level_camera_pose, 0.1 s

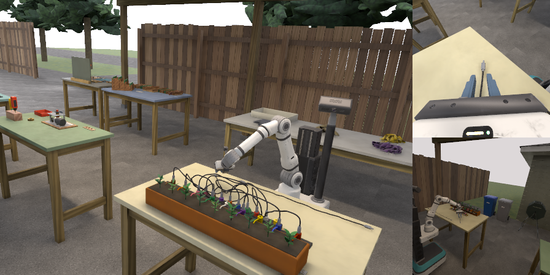R 125 742 1761, -24 67 70, 95 1 32, 25. Base. Camera 816, 2 29 96, 100 -6 0
R531686690476567570595501532025 B500500500

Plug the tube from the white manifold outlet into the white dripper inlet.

R531689691473564572594501534025
